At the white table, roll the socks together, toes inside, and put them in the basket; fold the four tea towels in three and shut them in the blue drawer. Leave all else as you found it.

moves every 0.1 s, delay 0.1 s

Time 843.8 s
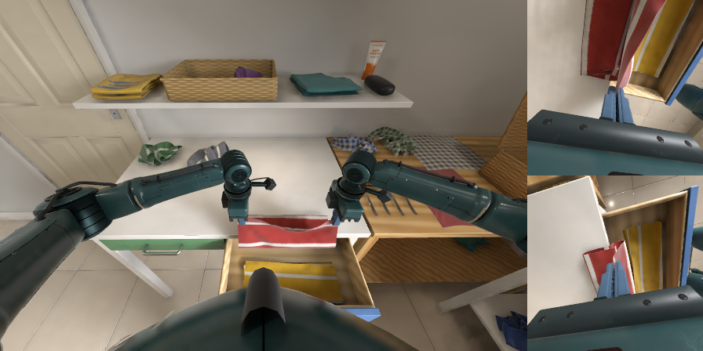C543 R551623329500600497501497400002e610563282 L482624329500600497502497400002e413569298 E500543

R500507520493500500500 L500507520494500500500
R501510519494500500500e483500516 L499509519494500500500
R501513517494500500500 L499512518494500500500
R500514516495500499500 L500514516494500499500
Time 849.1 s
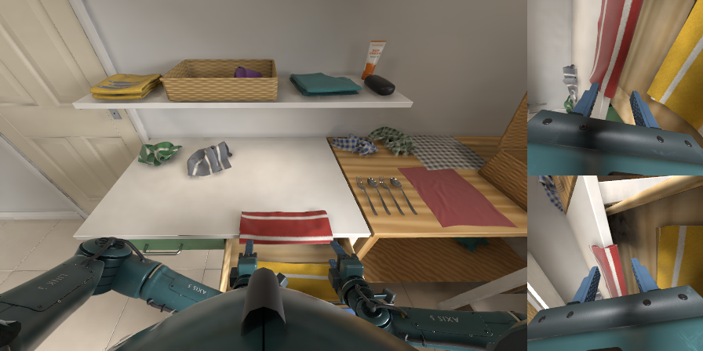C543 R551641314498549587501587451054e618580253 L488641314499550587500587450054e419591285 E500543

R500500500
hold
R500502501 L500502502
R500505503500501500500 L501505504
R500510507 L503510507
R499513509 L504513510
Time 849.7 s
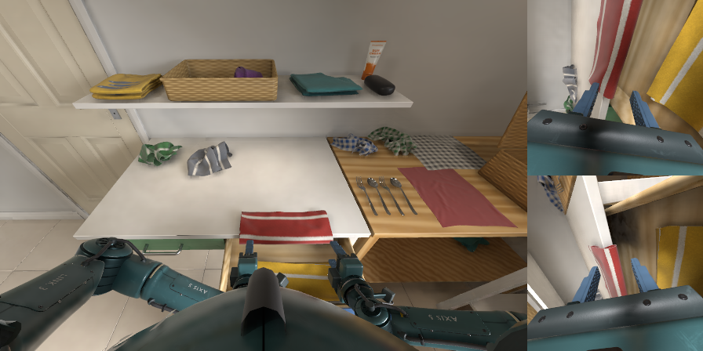C543 R551642315499550587500587450054e617580253 L489642315499550587500587450054e419592285 E500543

R499511513499500499500 L503510514
R499506517 L502506517
R500502521500501500500 L501502520e501493507
R500501521 L500500521e500492508
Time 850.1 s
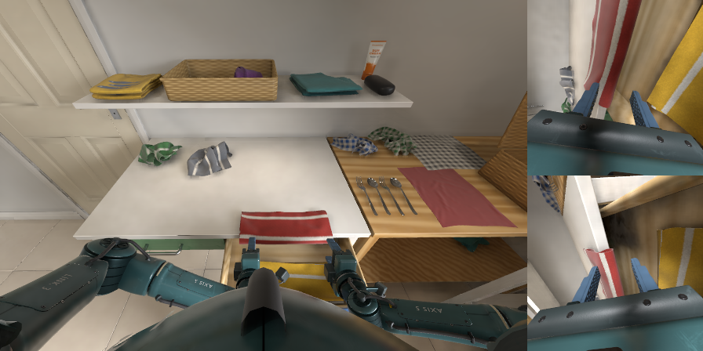C543 R550646320499550587501587450054e615583256 L490646320499550587500587450054e421592285 E500543

R500500520 L500500521e500492507
R500499519 L500500519
R500500514 L500499514
R500500509 L500499509
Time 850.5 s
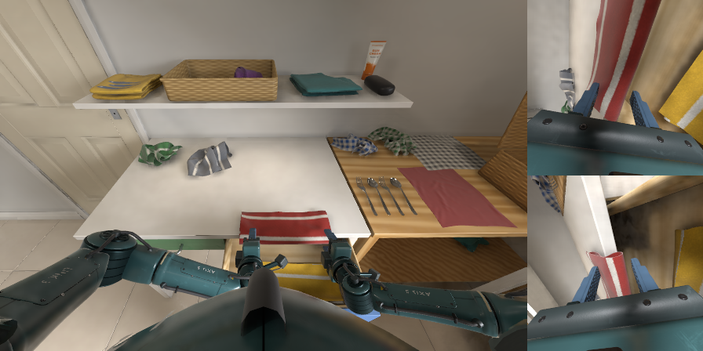C543 R550646329500550587500587450054e613583259 L490647328499550587500587450054e421589288 E500543

R500500504 L500500504
hold
hold
R500498499500499500497 L500498499500501499497
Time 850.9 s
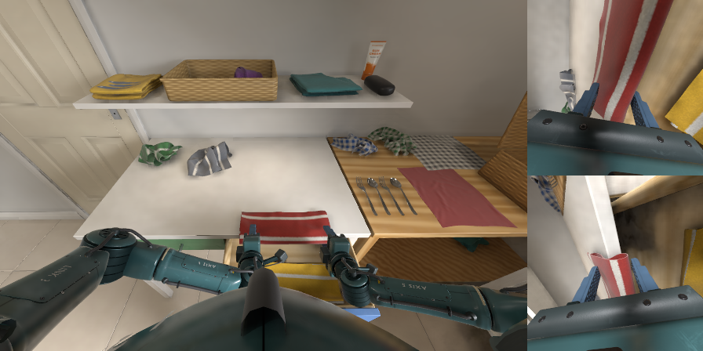C543 R550646331500550587500587450054e612583260 L490647331499550587500587450054e421589288 E500543

R500496499 L500496498500501499492
R500494498500499500495 L500496498
R500494498500500500486 L500496497500500500491
R500495497 L500495497
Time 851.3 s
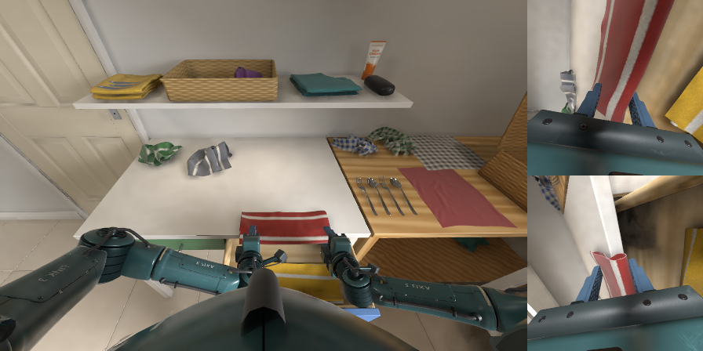C543 R550645331499550587501587450042e613582260 L490645330500550587500587450042e420588288 E500543

R499496497500500500490 L500495497500500500490
R500496497 L500496497
R500496497500500500490 L500496497500500500490
R500498497500500500490 L500498497500500500490
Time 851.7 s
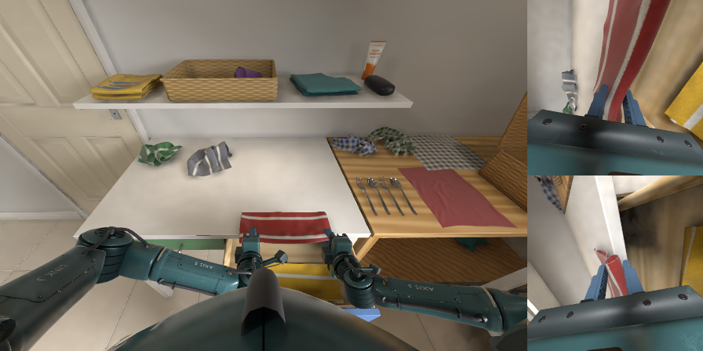C543 R550643330499550587501587450023e614581259 L490644329500550587500587450023e420588288 E500543

R500500498500500500491 L500500498500500500491
R501502498500500500491 L500502498500500500491
R500503497500500500493e500500502 L500503497500500500494
R500503498500500500494
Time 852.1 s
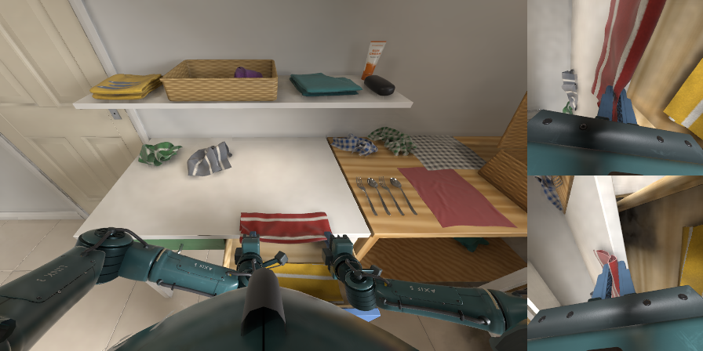C543 R550643329499550587501587450011e614581259 L490643328500550587501587450008e420588288 E500543

R500501500500500500494
R500500500500500500494
R500500500500500500494
hold
R500500500
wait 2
R500498499498500500500 L500498499498500500500
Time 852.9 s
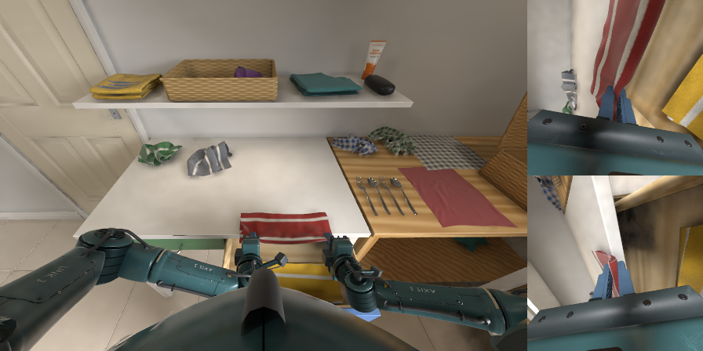C543 R550643328499550587501587450011e614581259 L490644328500550587501587450008e420588288 E500543

R500494499496500500500 L500495499496499500500
R501489499493501500500 L500490498492499500500
R500485498489501500500 L500485497489499500500
R500482497487501500500 L501482497487500501500e495486510
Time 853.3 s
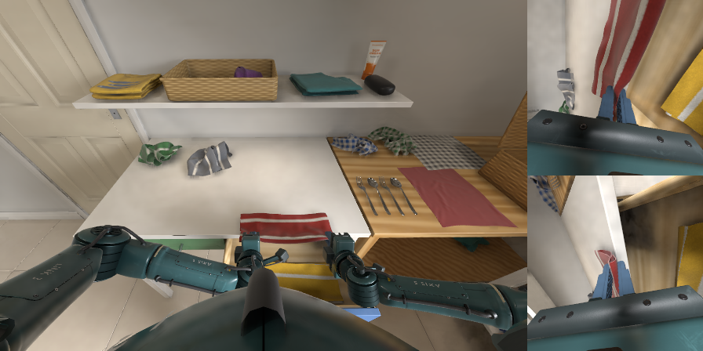C543 R550640328499556583500583444011e616579260 L490641327499557582501582443008e419587289 E500543

R501481497486500500500 L501481497486500500500e496485510
R501481497485500500500 L501480497485500500500
R501481497485500500500 L501481497485500500500
R501482496485500500500 L502481497485500500500
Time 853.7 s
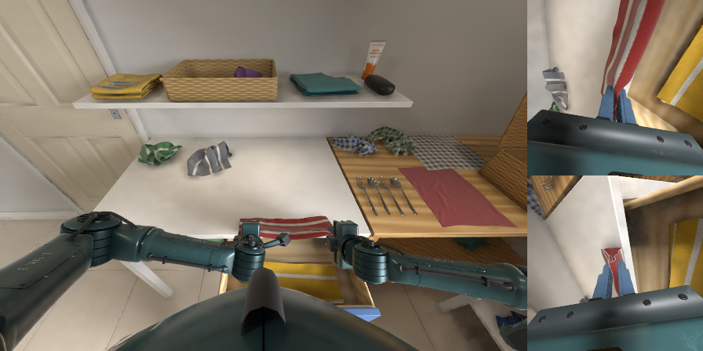C543 R550632326499572569501569428011e618572263 L490633325499573569501569427007e416581292 E500543

R501482496484500500500 L501482496485499500500
R501485494484500500500 L501485494485500500500
R501488492485501500500 L502489492485500500500
R502490491485501500500 L502490491485500500500
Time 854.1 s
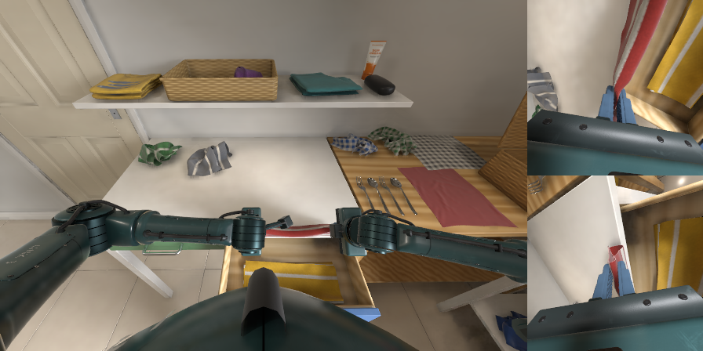C543 R551625324500586552501552414011e620566266 L491626324499586551501551414007e416577295 E500543

R502491491484500500500 L503490491485500499500
R502491491484500500500 L503490491485500499500
R502491491484500500500 L502491491485500500500
R502496492486500500500e498492508 L502496492486500500500
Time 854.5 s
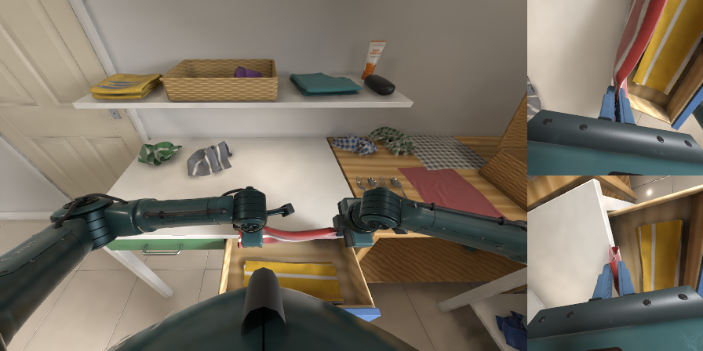C543 R552621320500595531501531405011e619562270 L492622320500595531501531405004e416575297 E500543

R502504494488500500500 L502503494488499500500
R501513496490500500500 L502512497490499500500
R502519498491500500500 L502519498491500500500
R502521499492500500500 L502521499492500500500
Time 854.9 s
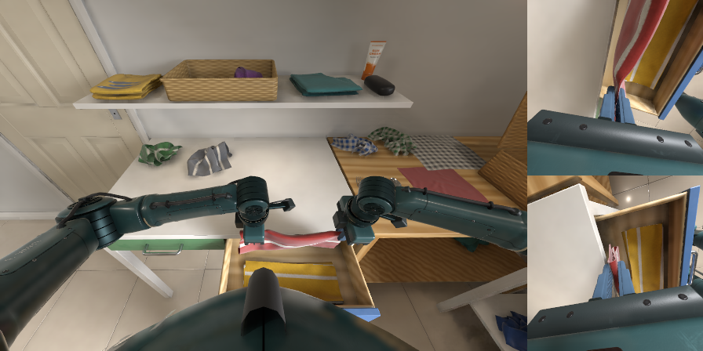C543 R553624318500599515501515401012e618561273 L493624318500599515502515401004e418575297 E500543

R502519499493500500500 L501519499493500500500
R501514499495500500500 L501515499495500500500
R500509499497500500500 L501510500497500500500
R500504500
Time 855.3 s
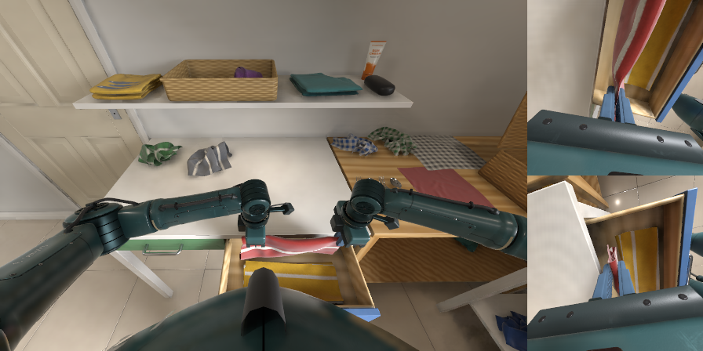C543 R553631318500600506501506400012e616564274 L493632317499600506501506400004e420578296 E500543

hold
hold
hold
hold
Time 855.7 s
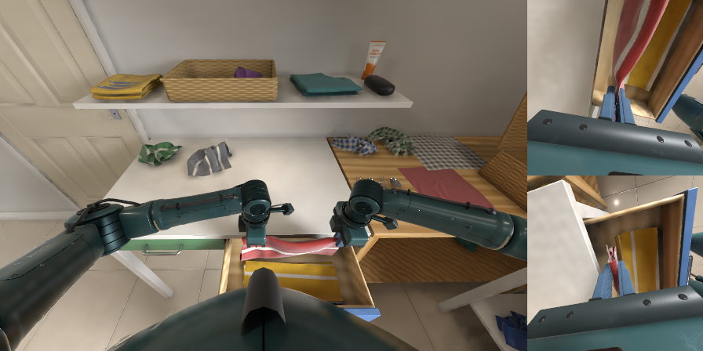C543 R553631318500600505501505400012e616564274 L493632317499600505501505400004e420578296 E500543

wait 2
R501502501 L499502501
R501505503501500500500 L499504503501500500500
R501509505503500500500 L499508505503501499500
R501512507505500500500 L498511507504501499500
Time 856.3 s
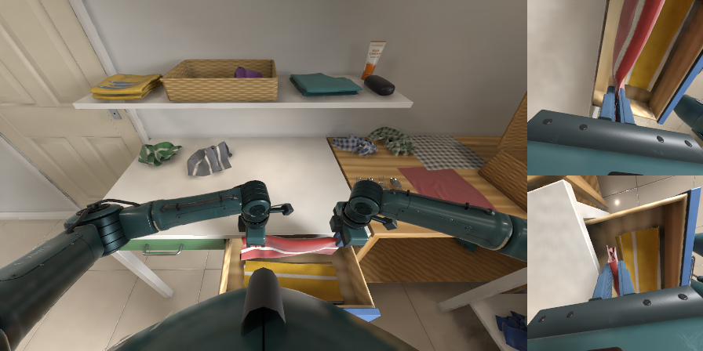C543 R553633319500600506501506400012e615564274 L493633318500600506501506400004e420578296 E500543

R500514508505500500500 L498514509505500500500
R501514508505500500500 L498514509505500500500
R501514503505500500500 L499515502505500500500
R500515496505500500500 L499515496505500500500
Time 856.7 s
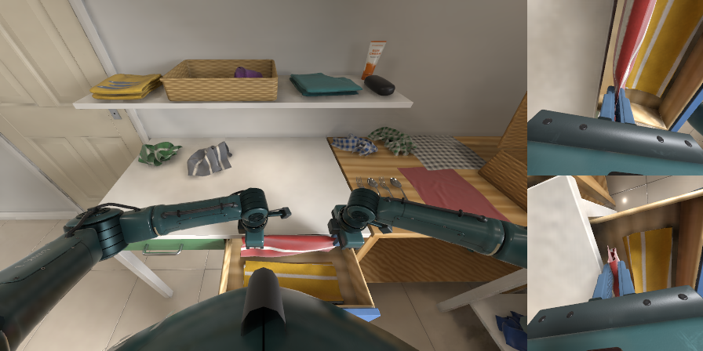C543 R554638322500599514501514401012e615566274 L492639321500599513501513401004e420580294 E500543

R500515492505500500500 L500514492505500500500e497505496
R500515491505500500500 L500514491505500500500
R500513490504500500500 L500513490504500500500
R500512488503500500500 L500513488
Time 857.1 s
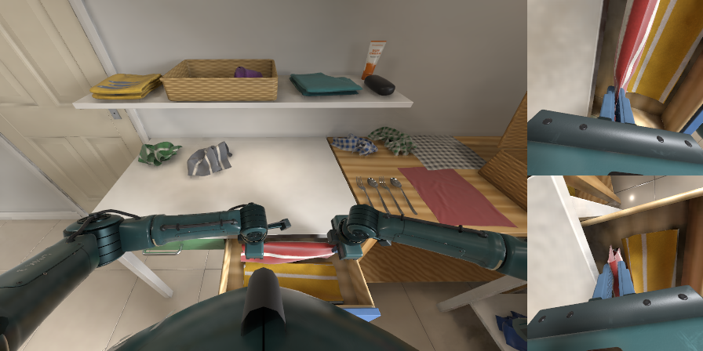C543 R554645319500598520501520402012e616569271 L492645318500598520501520402004e419582293 E500543

R501511487 L500512487502500500500
R501511487501500500500 L500511487
R500511487502500500500 L500511487502500500500
R500512487 L500512487
